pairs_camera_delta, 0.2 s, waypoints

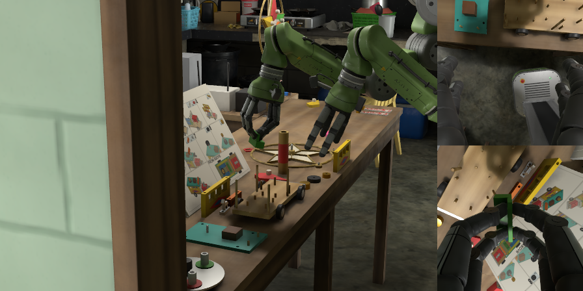R 98 -33 1888, -24 95 20, -94 -17 -30, 0, tips 18 -8 146, 18 8 147, -18 8 146, -18 -8 146. L 248 -9 1694, -35 87 34, 36 -21 91, 126, tips 18 74 147, 18 -74 147, -18 -74 147, -18 74 147. Base. Camera 677, -1 -96 -27

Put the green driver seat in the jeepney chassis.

R: position x=+9 y=+12 z=-52 rotation rx=+1.5 ry=-13.4 rz=-4.0 thumb thumb_x=+0 thumb_y=+22 thumb_z=-13 index index_x=+0 index_y=-33 index_z=-22 middle middle_x=+0 middle_y=-33 middle_z=-22 ring ring_x=+0 ring_y=+32 ring_z=-21 | L: position x=+0 y=+0 z=+0 rotation rx=+0.0 ry=+0.0 rz=+0.1
